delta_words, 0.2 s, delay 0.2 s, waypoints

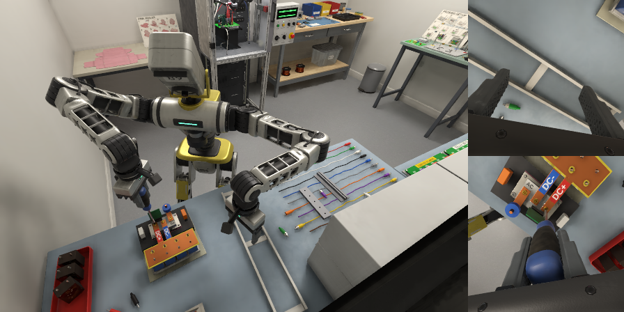R -277 574 408, 0 100 0, -18 0 -98, 29. L 31 639 345, 0 100 0, -69 0 73, 86. Base. Camera 807, 0 69 72, 100 0 0

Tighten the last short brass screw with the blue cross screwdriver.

R up 4 ccw 39 close 29 L up 1 tipaway 0 B500500500
